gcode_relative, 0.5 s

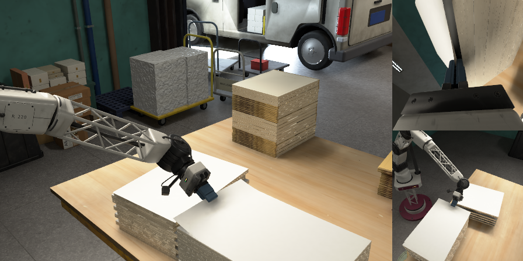R 907 474 1060, 63 -60 -50, -37 34 -86, 2. Camera 920 -602 1765, -4 91 -41, 100 3 -3

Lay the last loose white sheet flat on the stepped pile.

G91 G1 X0.7 Y6.6 Z116.4 A2.4 B2.3 C1.1 S0.0
